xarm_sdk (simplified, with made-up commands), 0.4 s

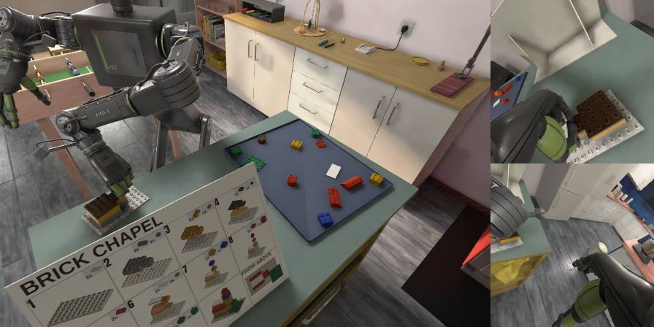R 378 -131 227, 0 0 -100, 100 0 0, 96, tips 15 -12 123, 21 106 124, 4 106 125, -13 107 122, -28 104 102. L 469 132 49, 1 -1 -100, -42 -91 0, 0, tips 18 -37 104, 19 -57 106, 6 -43 74, -10 -40 66, -21 -39 59. Base. Camera 859 588 626, -71 -16 -69, -22 98 1
right.set_servo_cartesian([378.2, -131.5, 226.8, -179.9, -0.1, 90.0])
right.set_gripper_position(850)
right.move_thumb(14.9, -12.0, 123.1)
right.move_index(21.1, 105.6, 124.2)
right.move_middle(3.9, 106.3, 125.3)
right.move_ring(-12.5, 106.7, 121.6)
right.move_little(-28.2, 104.4, 102.2)
left.set_servo_cartesian([468.6, 131.8, 49.3, 179.8, -0.7, -24.6])
left.set_gripper_position(0)
left.move_thumb(17.7, -37.5, 103.9)
left.move_index(18.9, -56.6, 105.6)
left.move_middle(6.4, -43.4, 74.2)
left.move_ring(-10.0, -40.3, 65.8)
left.move_little(-21.5, -39.1, 59.4)
base.move(0.0, 0.0, 0.0)

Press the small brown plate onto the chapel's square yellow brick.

right.set_servo_cartesian([378.2, -131.7, 226.7, -179.8, 0.0, 90.0])
left.set_servo_cartesian([466.5, 131.5, 34.8, 179.7, -0.4, -24.7])
left.set_gripper_position(65)
left.move_thumb(17.5, -31.8, 108.1)
left.move_index(17.9, -63.2, 109.7)
left.move_middle(6.4, -43.4, 74.6)
left.move_ring(-10.0, -40.4, 66.3)
left.move_little(-21.3, -39.2, 59.7)
